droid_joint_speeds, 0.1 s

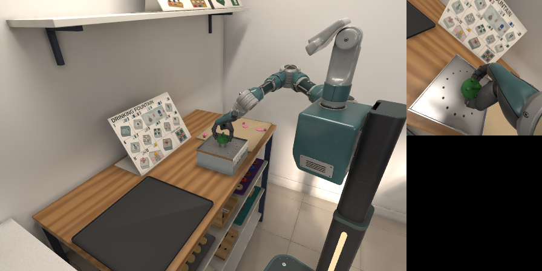R joints 100 34 -100 123 58 -74 82, 480 19 1015, -1 0 -100, 97 25 -1, 52, tips 15 13 124, 24 80 125, 6 80 125, -10 42 57, -22 41 51. Torso joints 706. Base. Camera -127 785 1565, 61 -63 -48, -73 -68 -3

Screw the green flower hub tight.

[-0.09, -0.64, 0.13, -0.36, 0.33, -1.35, 1.84, 0.61, 0.000, 0.000, 0.000, 0.000, 0.000, 0.000, 0.000, 0.000, 0.000, 0.000, 0.000, 0.000, 0.000, 0.000, 0.000, -0.005, 0.000, 0.000, 0.00]
